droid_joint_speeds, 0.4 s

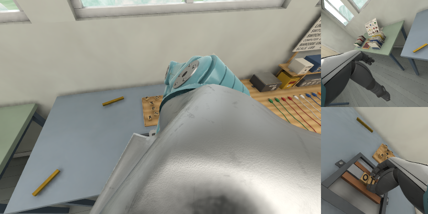R joints 37 57 -114 127 2 -99 159, 174 -323 38, 0 0 -100, 49 -87 0, 23, tips 15 27 124, 24 65 126, 7 67 125. L joints 34 50 -7 132 52 -107 37, 407 309 380, 0 0 -100, -100 0 0, 96, tips 15 12 123, 21 -106 124, 4 -106 125. Torso joints 494. Base. Head -70 51. Camera 48 -72 686, 22 -60 -77, -94 -34 0

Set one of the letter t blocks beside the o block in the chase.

[0.00, -0.01, 0.01, -0.01, 0.01, 0.01, -0.01, 0.71, -0.003, -0.031, 0.005, 0.003, 0.026, 0.004, 0.000, 0.015, 0.003, 0.00, 0.00, 0.00, 0.00, 0.00, 0.00, 0.00, 0.00, 0.000, 0.000, 0.000, 0.000, 0.000, 0.000, 0.000, 0.000, 0.000, 0.000, 0.000, 0.000, 0.000, 0.00, 0.00]
